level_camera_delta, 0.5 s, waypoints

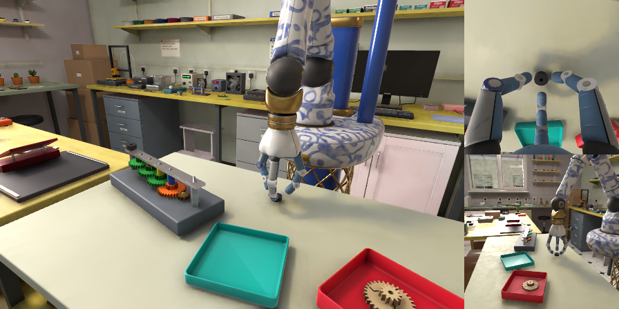R 108 295 555, 1 100 0, 60 0 -80, 37, tips 0 -27 146, 23 13 146, -23 14 146. Camera 327, 0 36 93, 100 -1 0

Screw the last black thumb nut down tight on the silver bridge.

R500513500500500500501t500500500i500500500m500500500
